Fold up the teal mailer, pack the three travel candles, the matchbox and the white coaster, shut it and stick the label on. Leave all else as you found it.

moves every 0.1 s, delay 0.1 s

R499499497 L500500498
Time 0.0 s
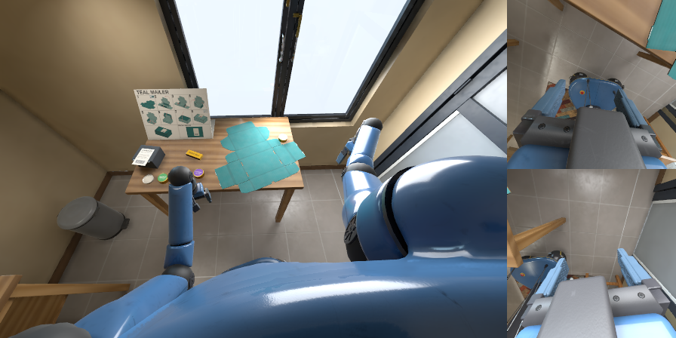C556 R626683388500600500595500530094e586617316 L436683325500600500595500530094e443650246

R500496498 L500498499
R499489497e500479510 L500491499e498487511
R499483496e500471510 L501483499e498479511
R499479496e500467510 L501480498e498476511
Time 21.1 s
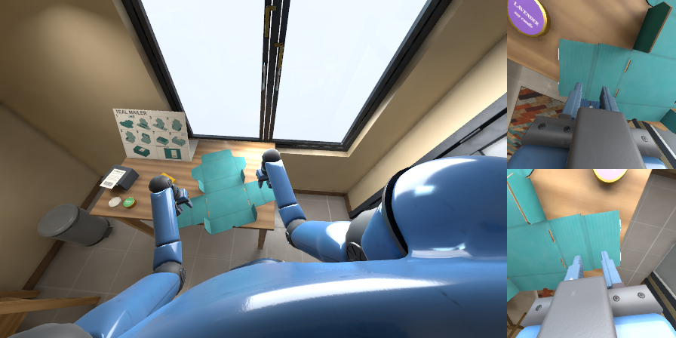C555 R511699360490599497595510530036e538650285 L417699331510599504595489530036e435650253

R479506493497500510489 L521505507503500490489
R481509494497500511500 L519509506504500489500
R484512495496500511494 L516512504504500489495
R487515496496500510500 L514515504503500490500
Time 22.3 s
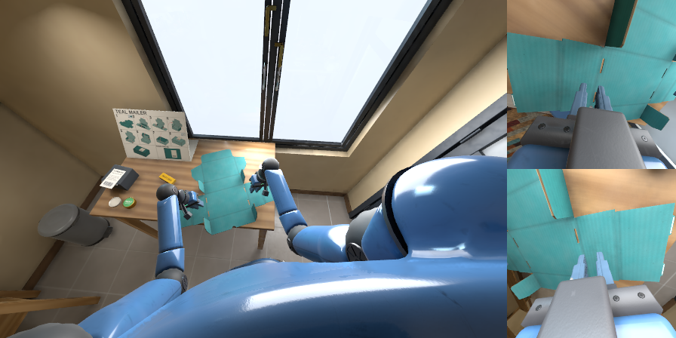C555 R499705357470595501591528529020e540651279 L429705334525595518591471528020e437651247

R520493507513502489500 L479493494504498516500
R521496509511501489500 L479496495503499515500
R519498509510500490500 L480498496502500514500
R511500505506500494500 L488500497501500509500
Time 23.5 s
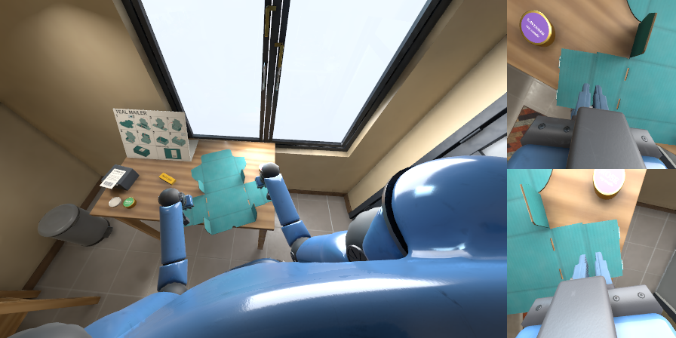C555 R511701361492597525595500530009e541653271 L417701331492597525596500530003e440653239

hold
hold
R499496500500500499500 L501495500
R498491499 L501491500500500501500
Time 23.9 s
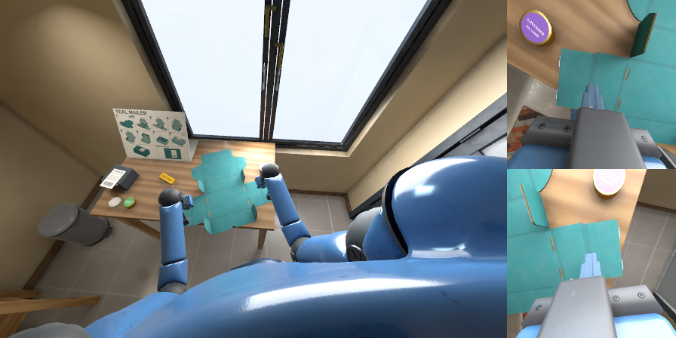C555 R511701361492597525595500530000e542653271 L417701331492597525596500530000e440653239

R497487499501500498500 L503488501499500503500
R496485499502500496500 L505485502499500504500
R493484498502500493500 L508483503498500506500
R489483497503500491500 L510483503497500509500
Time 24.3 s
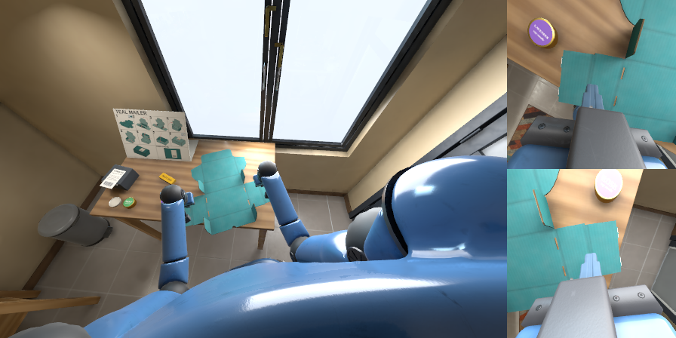C555 R509695361497596527595494530000e541653272 L418695332488596524595505530000e440653240

R487484496503500490500 L513484504497500510500
R486485495503500490500 L515485504497499510500
R484487495503500490500 L516487505496500511500
R484489495503500489500 L516489505496500511500
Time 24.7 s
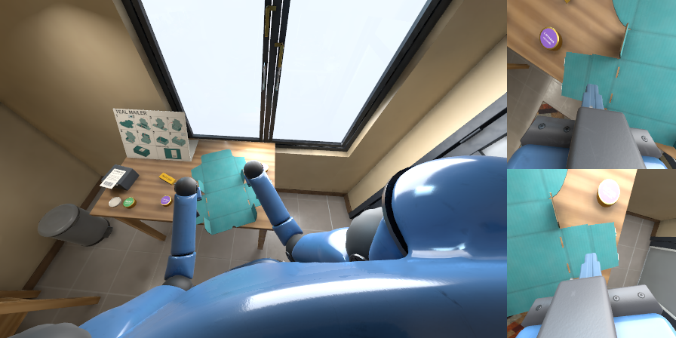C555 R503688359512594531593479529000e537652274 L424688334472594519593521530000e442652244

R486492495503500491500 L514491505497500509500
R489494497502500494526 L510495503498500506526
R499500499500500500500 L501500500500500499500
R509504502498500506500 L491504497502500494500
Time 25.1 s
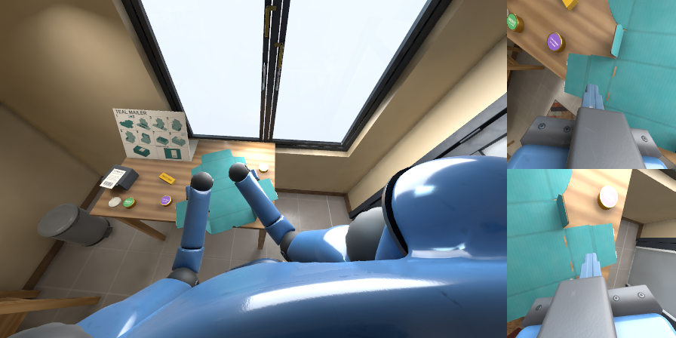C555 R498685357523591535590467528000e532651276 L430685335462591515590533528000e445651249

R515505504497500509500 L486505495503500492500
R515504504497500509500 L486503495503500491500
R511493504498500508500 L489494496503500491500
R505483504497500508504 L493483498503499492508
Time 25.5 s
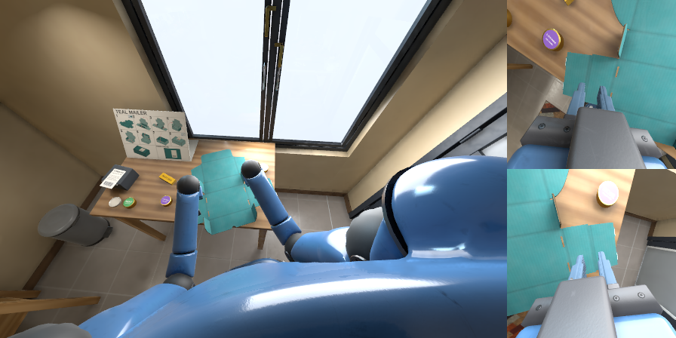C555 R504687359511595531593480529026e536652274 L424687334474595519593520530026e442652246

R495483510493500507500 L498482502501490492500
R485490517490500505500 L503486506499479492512
R477500525487500506500 L506494510497471492500
R472507530484500507500 L507502512497466490511
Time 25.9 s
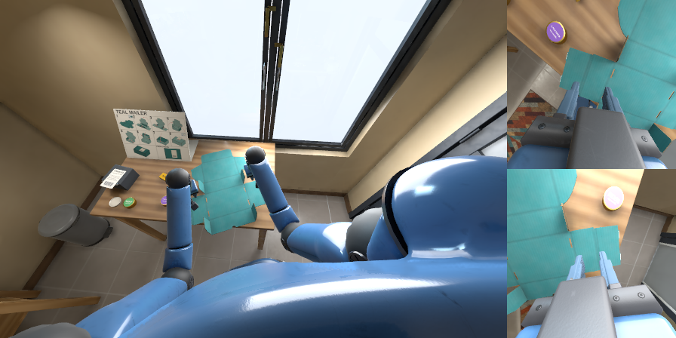C555 R500681365501598519595493531030e534650283 L424680335482597515586508550046e441651250

R471510531483500507500 L507504511497464489500
R472510529484500507500 L507504510497464490512
R477515523487500506500 L508503511497463490500
R483521517490500504500 L508503511498465490500
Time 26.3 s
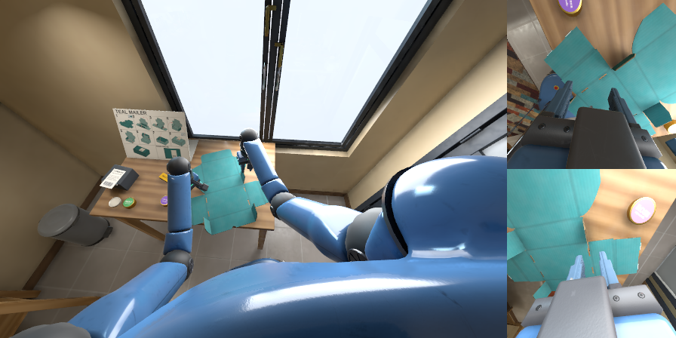C555 R488686377491599494595511530030e525638305 L427682340492600503548501588069e440647261

R490516509495500503500 L505502507499477493500
R497505503499500501500 L502500502
hold
hold
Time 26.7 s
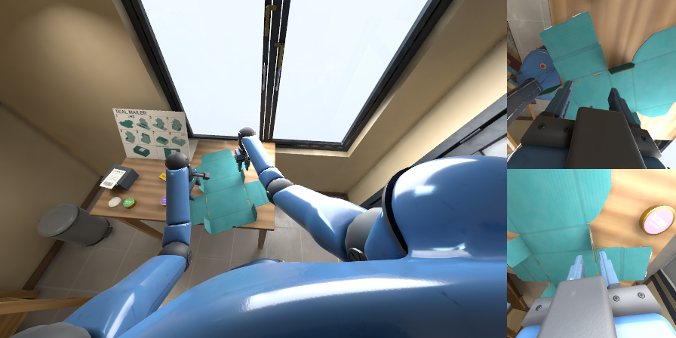C555 R484691381488598487594516529030e522631315 L429682342500600500522500598069e438645266

hold
hold
R500501500
R500501500
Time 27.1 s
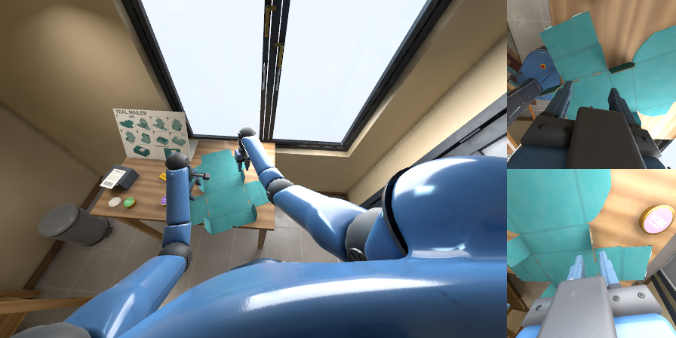C555 R484691381488598487594516530030e522631315 L429682343500600500522500598069e438645266

hold
hold
R519506492502500500503 L487511492501514499488
R538513484503500499506 L474522484502529499475
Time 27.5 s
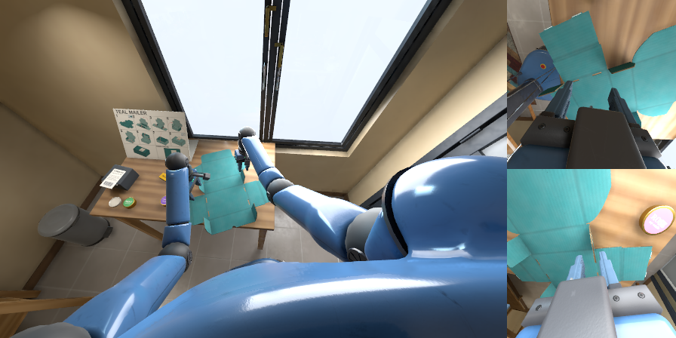C555 R485692381488598488594515530030e522631315 L428683342500600501525499597069e438645266

R545515480503501499500 L470524481502533498500
R545513481503501499500 L470523481502533498467
R545515481503500498500 L470524481503534498500
R545515482503500498500 L470525482503534499500
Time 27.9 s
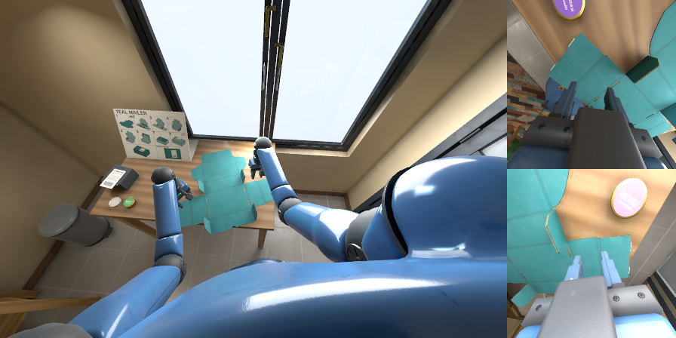C555 R505698373489599493595512530036e532642302 L415694334505600503569495572046e434648258

R544515482503500498500 L470525482502534499500
R541514483503500498500 L472522483502532499500
R525508489502500499500 L483513488501520499500
R508502496 L495504496
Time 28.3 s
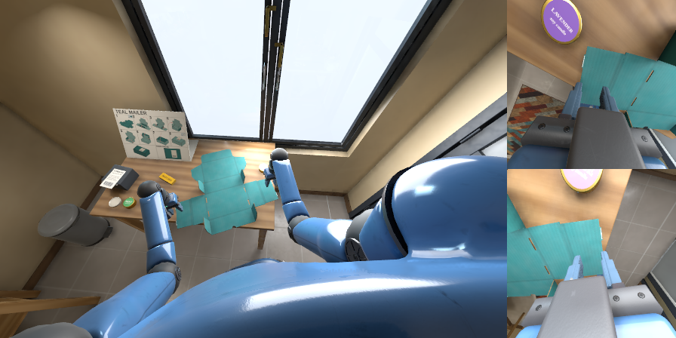C555 R523705365492600497595509530036e541649289 L402704326509600503594491532036e431649252

hold
hold
hold
hold
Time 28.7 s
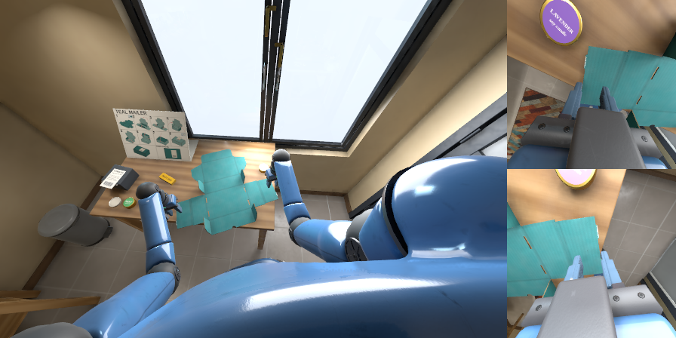C555 R524705364492600497595509530036e541649287 L402705326509600503595491530036e431649252

hold
hold
hold
R501512500 L500512499
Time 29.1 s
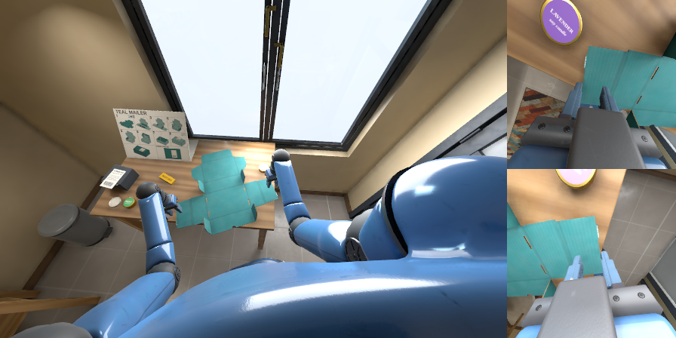C555 R524705365492600497595509530036e541649287 L402705326509600503595491530036e431649252

R501523500 L500523499
R500522499 L500522499
R500515500 L500515500
R500509499 L500510500
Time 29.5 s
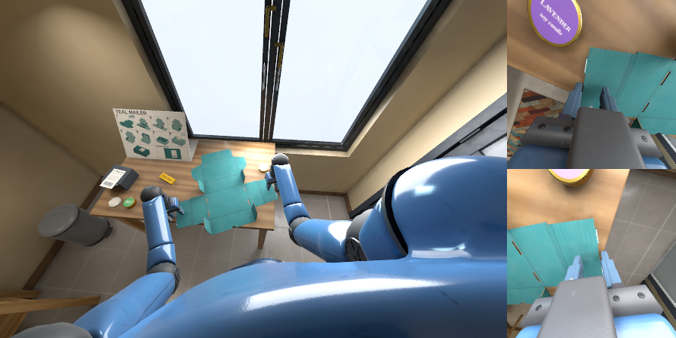C555 R524713364492600497595509530036e541649287 L402713326509600503595491530036e431649252

R500505499 L501505500
R497502499 L503501501
R495500498 L505500501
R495500498 L505500501
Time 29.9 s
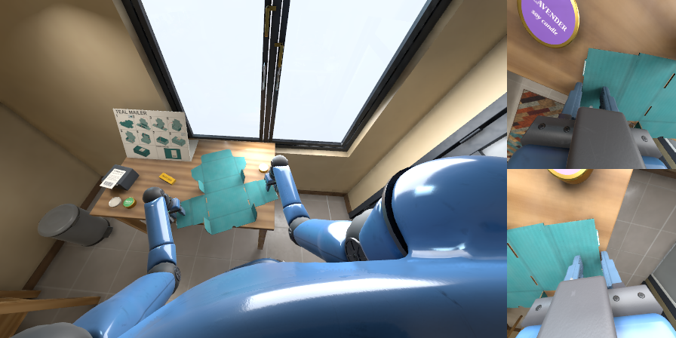C555 R523715364492600497595509530036e541649287 L403715326509600503595491530036e431649252

hold
R497497499 L503497501
R496494499 L503494501
R496492499500500501500 L504491501
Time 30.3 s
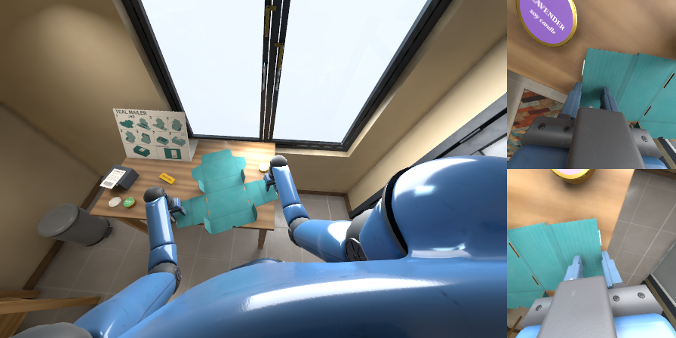C555 R523714364493600498595508530037e541650287 L403714326508600502595492530037e431650252

R496490498 L504490501
R495489498 L505489501
R494489497 L506489501
R494492498 L505493501
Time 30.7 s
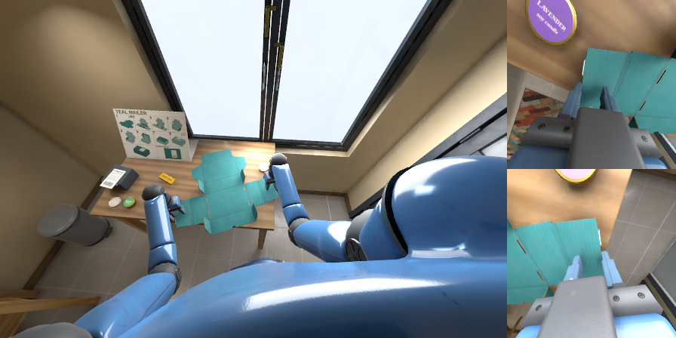C555 R522710364493600498595507530037e541650286 L404710327507600502595492530037e432650252

hold
hold
hold
R494494498 L506494502
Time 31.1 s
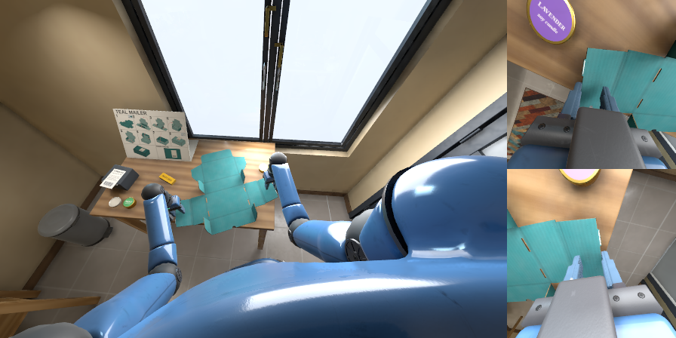C555 R522708364493600498595507530037e541650286 L404708327507600502595492530037e432650252

R490487497 L510487503
R487485496 L513485504
R484486495 L516486505
R480488494 L519488506
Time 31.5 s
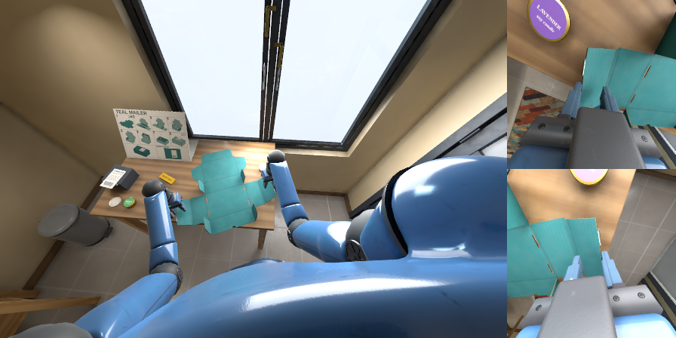C555 R519703363493600498595507530038e540650286 L407703328507600502595493530037e432650252

R477491493499500502500 L523491507
R473496491498500505500 L526496508501501495500
R471502491497500508494 L528502509502501492494
R473509491496499510500 L528508509503500490500
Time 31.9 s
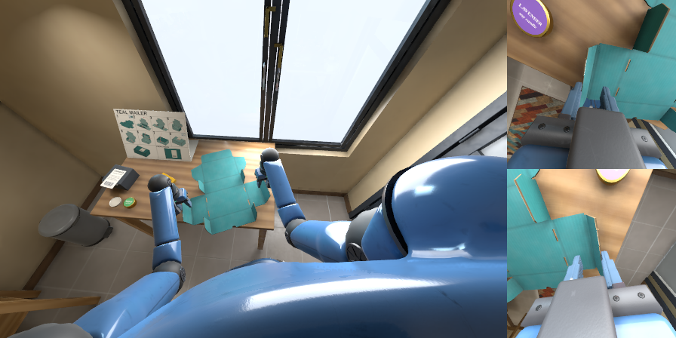C555 R509697361490599498595510529037e538650287 L416697332510599504595490530037e434650254

R476515492495499511489 L525515508503500488489
R479522493495500512500 L521521507503500487500
R482527494495500512486 L517527505503500487486
R488529496496500510500 L512529504502500489500
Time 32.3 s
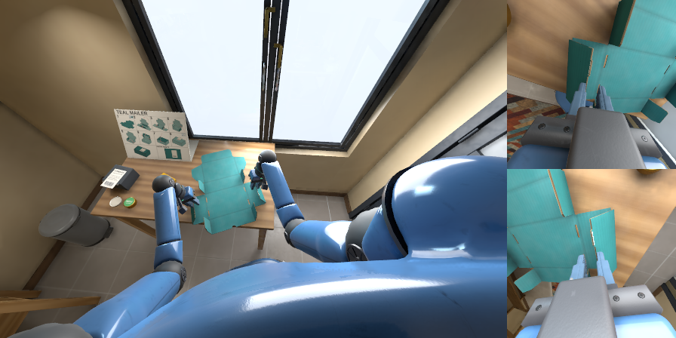C555 R499700358475597492592526529020e537650287 L426700335525596508592473529020e434650255

R488519498498500510500 L510519505503500491500
R492515497498500509500 L508514502504500492500
R496511497499500506500 L506511500503500495500
R501499500504502499500 L500500499503499503500
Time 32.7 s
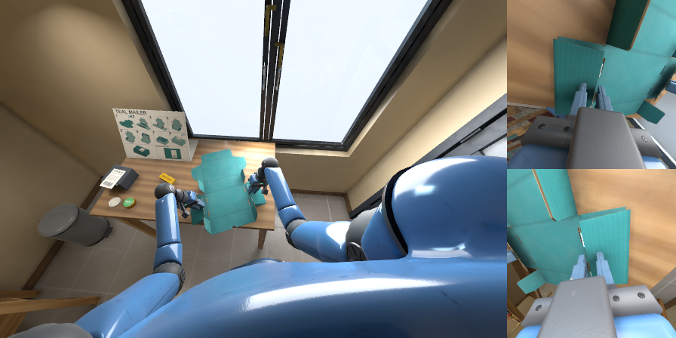C555 R495709356462592488587540528020e538650285 L431709335538592512587460527020e434650252

R507488502509503493500 L493488498504497511500
R513484504512503490500 L487484496504497516500
R517485505513502488500 L483485494504498517500
R519489506513502488500 L481489493504498517500
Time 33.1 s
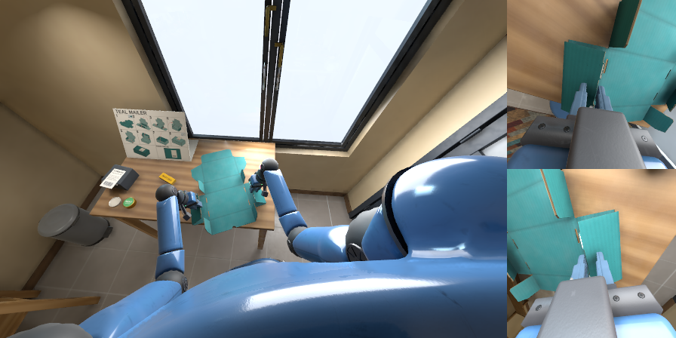C555 R499704357472596503592526529020e539651280 L427704334521596518592474528020e437651247

R520493507513502489500 L480493494504498516500
R521496508512501489500 L478496495503499515500
R519498508510500490500 L479498496502500514500
R511500505506500494500 L488500498501500509500
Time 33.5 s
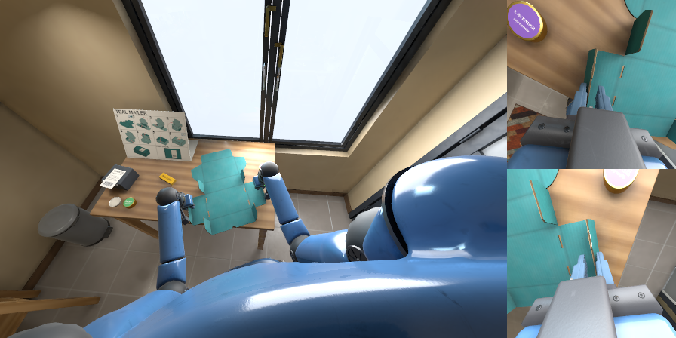C555 R508702360489597522595504530020e541653273 L418701331497597524595495529020e439653241

R504500502
hold
R500500500500500500480 L500500500500500500480
hold
hold
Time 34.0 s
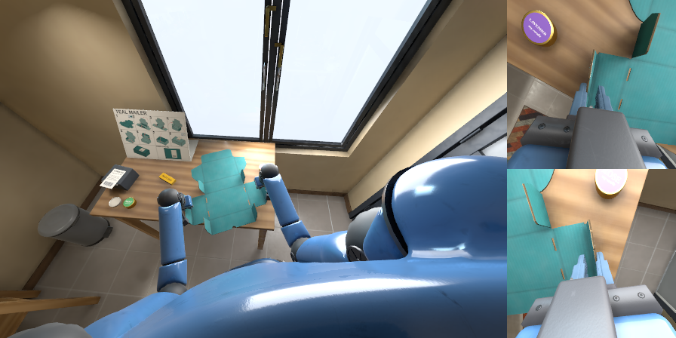C555 R510701361492596525595500530020e541653271 L416701331492597525596500529020e440653239

hold
hold
hold
hold
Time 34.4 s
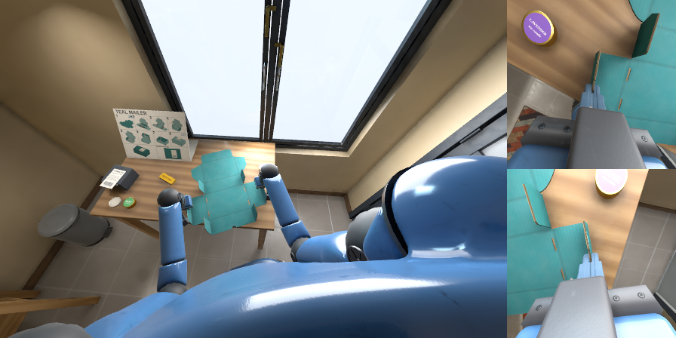C555 R510701361492596525595500530002e541653271 L416701331492597525596500529002e440653239

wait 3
R501501500 L500501500
hold
hold
R500497500500500499500 L500497500
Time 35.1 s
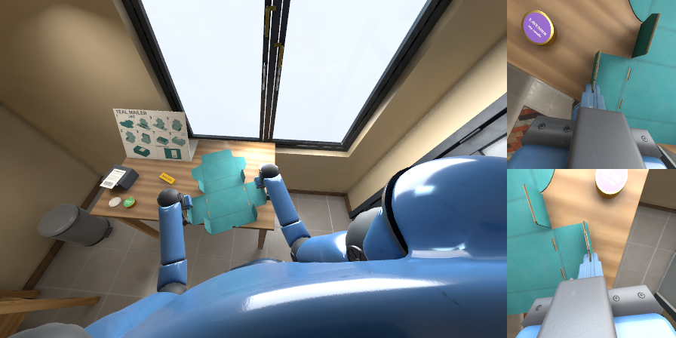C555 R510702361492596525595501530002e541653271 L416701331492597525596500530002e440653240

R499492500500500498500 L501493500500500501500
R497487499501500497500 L502488501500500503500
R495485498501500496500 L504484502499500505500
R492484497502500494500 L508483502498500506500
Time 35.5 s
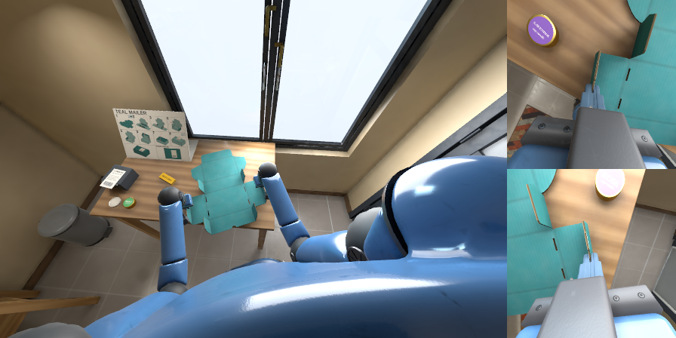C555 R509698360496596526595496530002e541653271 L416698331489597524595504530002e440653239

R488482497502500492500 L512483504498500508500
R485483496503500492500 L515483505498500508500
R483485495502500492500 L517484506498500508500
R482487494502500491500 L518487505497500509500
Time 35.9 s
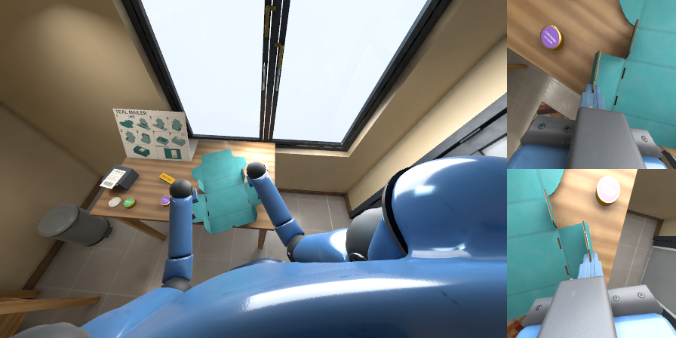C555 R505690359510595531594481529002e538653273 L421690332475595519594519529002e441653243

R482488494503500491500 L519489506497500509500
R484491495502500492500 L516491505498500507500
R488494496501500495524 L512494503499500505524
R498500499500500501500 L502499500501500499500
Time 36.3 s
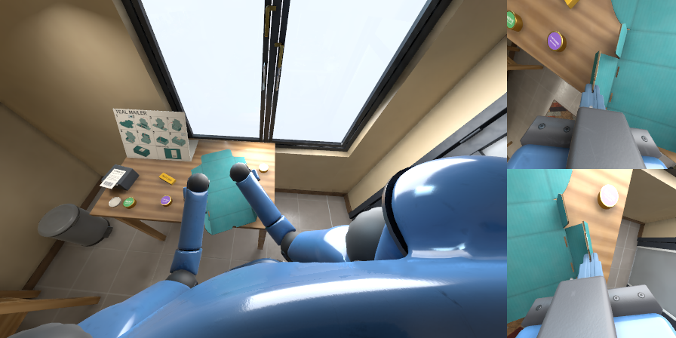C555 R498686357523591534590467528002e533652275 L428686334462591515590532528002e444651248

R508504503498500507500 L492504498502500494500
R514506504497500509500 L486506496503500491500
R515504504497500509500 L486504495503500491500
R511493503497500509500 L489493496503500491500
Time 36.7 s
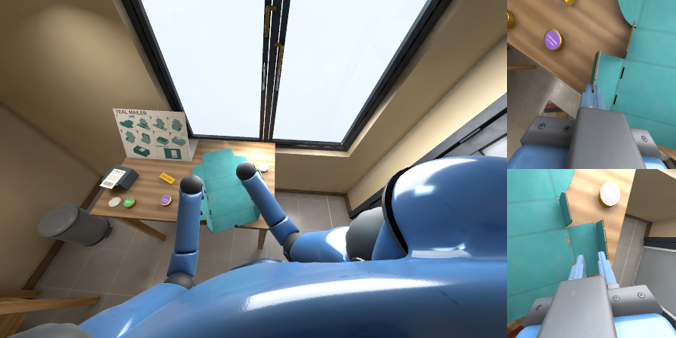C555 R501688358514594532593476529026e535652275 L424688333471594518593523529002e443652246

R506483503496500508504 L493482498503499492532
R495483510494500507500 L498481501501490493500
R485489518490500505500 L503486506499479493520
R477500525486500505500 L505495510497471491500
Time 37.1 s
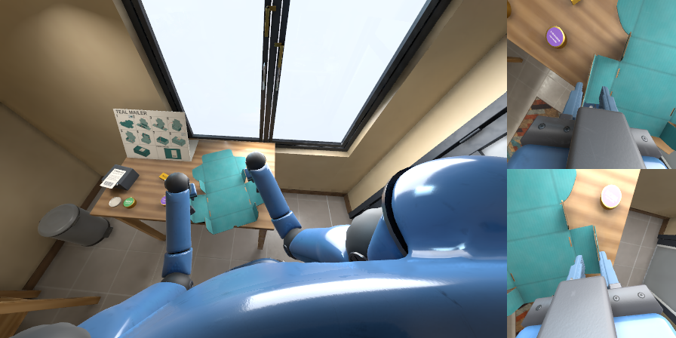C555 R501682362503597524595490530030e536651279 L422681334480596518591511540041e441652247

R472508530484500507500 L506502512497465490511
R471510531483500507500 L507504512497464490500
R472510529484500507500 L508504511497464489512
R477515523487500506500 L508503510498463489500
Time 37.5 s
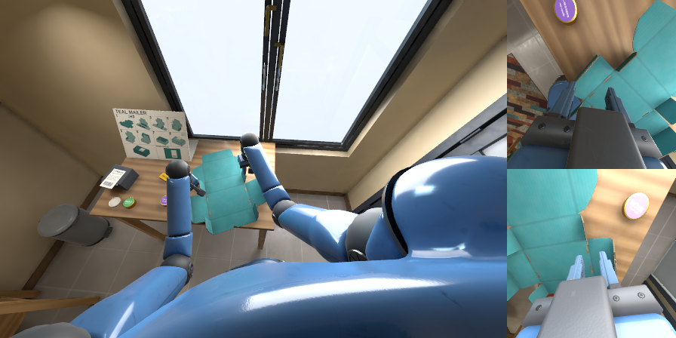C555 R490685374493600499595507531030e527642300 L425682338489599505560502580064e440648258

R483521517490500505500 L508503510498465490500
R491516509495500503500 L505502507498477494500
R497506503
hold
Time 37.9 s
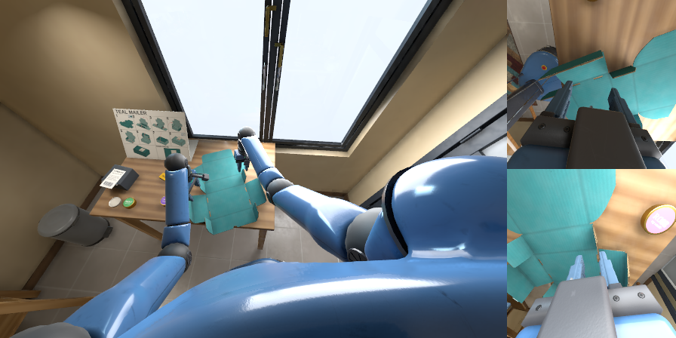C555 R483692381488598487594516529030e522631315 L428683342500600500522500598069e438645265

L501499499
hold
hold
R503514501 L504501501500487500500
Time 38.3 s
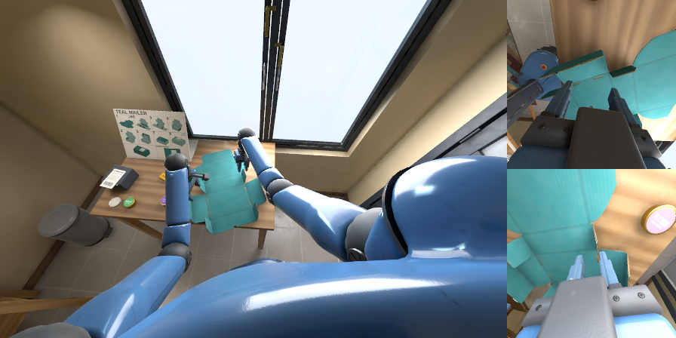C555 R483692381487598487594516529030e522631315 L428683342500600500522500598069e438645266

R505526502500499501492 L508502502500474500500
R504527501 L510503502500470500500
R502521500500500500486 L511503502501469500500
R500513500 L511502502501469500500
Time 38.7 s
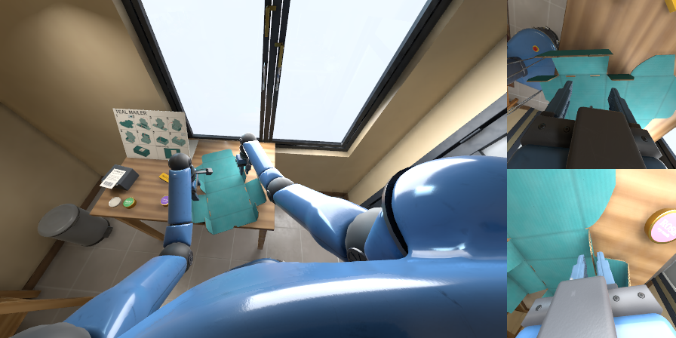C555 R485702381487598487594517530016e522630316 L431684343500600500485500599069e439645266

R499505500500500500484 L510502502500470500500
R500501500 L509502502500470499500
R500500500501500500500 L509502502500471499500
R500499498505500500500 L506501501500482500500
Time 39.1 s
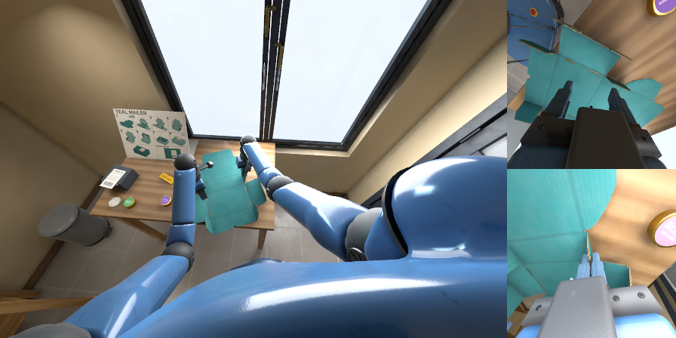C555 R485704381487598487594517530006e522629317 L436685344500600500441500581069e440645266

R500498496511500499500
R500497492517501499500 L500500500
R499496489522502499500
R500497487526502498500
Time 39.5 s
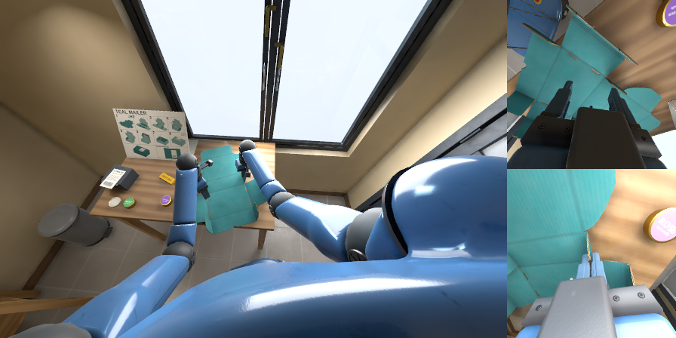C555 R485703379488599506595509531006e525638306 L437685344500600500433500575069e441645266

R500497487529503498500
R500499486530505499500
R500501486530506500500
R501503486529505502500
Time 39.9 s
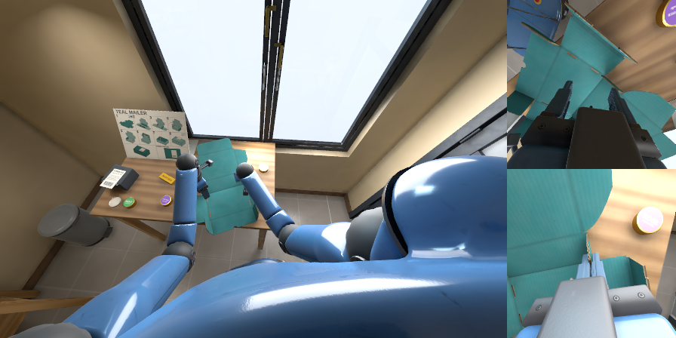C555 R485701374493587548596494526006e532650281 L437685344500600500434500575069e441645266

R502504486528504504500 L500501500
R503506487526503506500 L500506500
R503507489524501507500 L500511500
R503507491520500506500 L500515500
